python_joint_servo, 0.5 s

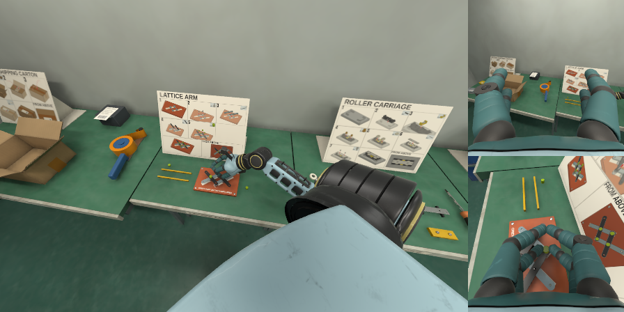R joints -21 28 4 121 52 -51 60, 456 -224 71, 65 45 -62, 57 -82 0, 0, tips 19 -6 131, 19 7 131, -19 12 132, -19 -12 131. L joints 15 47 59 126 -78 87 -99, 377 376 540, 84 -55 -7, -55 -84 -1, 112, tips 19 66 131, 19 -66 131, -19 -66 131, -19 66 131. Torso joints 713. Base. Head -38 51. Camera 111 -46 628, 49 -39 -78, -62 -78 0
right.servo_j([-0.365, 0.495, 0.073, 2.113, 0.906, -0.896, 1.040])
right.gripper.move(0.000)
right.move_thumb(0.019, -0.006, 0.131)
right.move_index(0.019, 0.007, 0.131)
right.move_middle(-0.019, 0.012, 0.132)
right.move_ring(-0.019, -0.012, 0.131)
left.servo_j([0.259, 0.813, 1.025, 2.192, -1.354, 1.523, -1.726])
left.gripper.move(0.112)
left.move_thumb(0.019, 0.066, 0.131)
left.move_index(0.019, -0.066, 0.131)
left.move_middle(-0.019, -0.066, 0.131)
left.move_ring(-0.019, 0.066, 0.131)
torso.move(0.713)
base.move(0.000, 0.000, 0.000)
head.move(-0.670, 0.892)

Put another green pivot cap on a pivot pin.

right.servo_j([-0.370, 0.488, 0.062, 2.092, 0.906, -0.874, 1.020])
right.move_thumb(0.019, -0.004, 0.129)
right.move_index(0.019, 0.004, 0.129)
right.move_middle(-0.019, 0.005, 0.129)
right.move_ring(-0.019, -0.005, 0.129)
